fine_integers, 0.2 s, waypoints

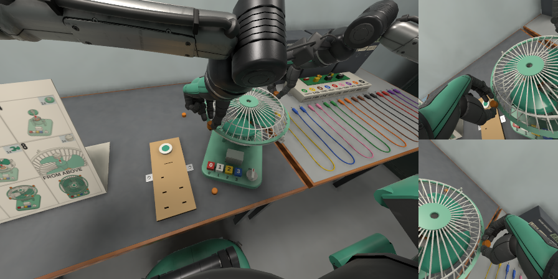R 473 -357 188, 0 0 -100, 99 15 0, 11, tips 16 33 124, 24 57 124, 6 62 125, -10 41 61, -22 40 56. L 400 -120 197, -1 0 -100, -99 -15 1, 18, tips 15 -30 125, 24 -63 125, 6 -63 125, -10 -40 66, -22 -39 59. Base. Camera 154 -26 444, 59 -23 -78, -30 -95 5
47313,-35674,18785,20483,23798,41,1076,1555,3344,12394,2364,5676,12436,626,6165,12527,-1016,4120,6117,-2167,4027,5553,39961,-12042,19706,23803,-20491,-116,1846,1513,-2993,12480,2379,-6335,12521,626,-6341,12540,-1012,-3987,6567,-2179,-3931,5924,0,0,0

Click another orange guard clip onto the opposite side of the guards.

47253,-35666,18938,20483,23796,42,1327,1550,3268,12395,2364,5876,12436,626,6365,12527,-1027,4093,6119,-2132,4025,5552,39915,-12028,19857,23806,-20491,-110,1863,1527,-3040,12483,2377,-6287,12522,623,-6349,12538,-1015,-3986,6575,-2154,-3933,5934,-7,4,-1
